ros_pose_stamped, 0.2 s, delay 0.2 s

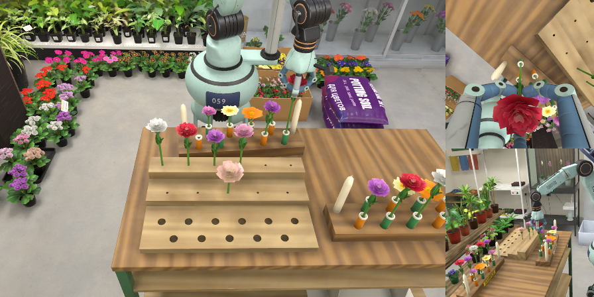R 403 205 250, -2 1 -100, 27 -96 -2, 10, tips 0 -13 132, 11 7 131, -11 7 132. Base. Camera 1262 -60 820, -73 4 -69, 3 100 3
pose: {position: {x: 0.4033, y: 0.2047, z: 0.2500}, orientation: {x: -0.990, y: -0.138, z: 0.009, w: 0.007}}
gripper: {position: 0.0101}
thumb: {thumb_x: 0.0000, thumb_y: -0.0134, thumb_z: 0.1320}
index: {index_x: 0.0110, index_y: 0.0070, index_z: 0.1315}
middle: {middle_x: -0.0107, middle_y: 0.0068, middle_z: 0.1319}
base: {forward: 0.0000, left: 0.0000, turn_left: 0.000}

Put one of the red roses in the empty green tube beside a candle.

pose: {position: {x: 0.4068, y: 0.2055, z: 0.2165}, orientation: {x: -0.990, y: -0.138, z: 0.018, w: 0.009}}
gripper: {position: 0.0072}
thumb: {thumb_x: 0.0000, thumb_y: -0.0123, thumb_z: 0.1311}
index: {index_x: 0.0094, index_y: 0.0066, index_z: 0.1305}
middle: {middle_x: -0.0092, middle_y: 0.0056, middle_z: 0.1308}
base: {forward: 0.0001, left: 0.0000, turn_left: 0.000}
